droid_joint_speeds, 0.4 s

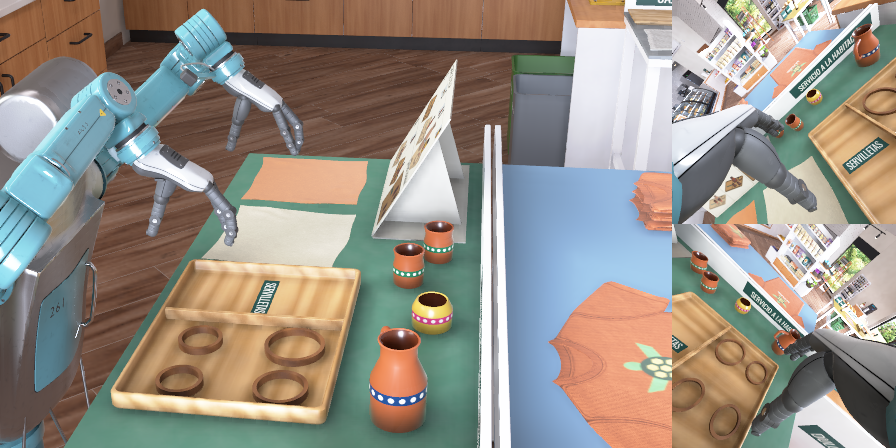R joints 153 38 -83 118 100 -98 81, 457 -123 265, 0 0 -100, 100 0 0, 96, tips 15 -12 123, 21 106 124, 4 106 125. L joints 152 56 -84 118 97 -97 62, 483 228 265, 0 0 -100, -100 0 0, 96, tips 15 12 123, 21 -106 124, 4 -106 125. Torso joints 111. Base. Camera 865 -1318 866, -14 89 -43, 99 16 -1

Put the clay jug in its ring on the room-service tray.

[0.00, 0.01, 0.00, 0.01, 0.00, 0.00, -0.01, 0.00, 0.000, 0.000, 0.000, 0.000, 0.000, 0.000, 0.000, 0.000, 0.000, 0.00, -0.01, 0.00, 0.00, 0.00, 0.00, 0.01, 0.00, 0.000, 0.000, 0.000, 0.000, 0.000, 0.000, 0.000, 0.000, 0.000, 0.000, 0.000, -0.035, 0.027]
